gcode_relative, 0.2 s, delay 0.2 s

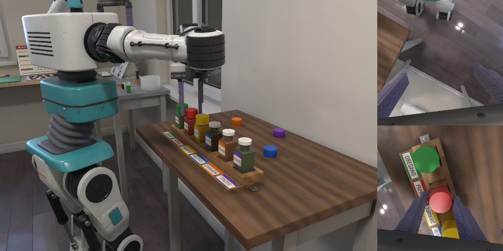R 273 -323 115, 0 -1 -100, 68 -74 0, 49. L 315 140 359, 0 0 -100, -30 95 0, 128. Base. Camera -468 -1007 412, 69 65 -33, 68 -73 -2

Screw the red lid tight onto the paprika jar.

T1 G91 G1 X0.0 Y0.0 Z0.0 A0.0 B0.0 C0.0 S36.8
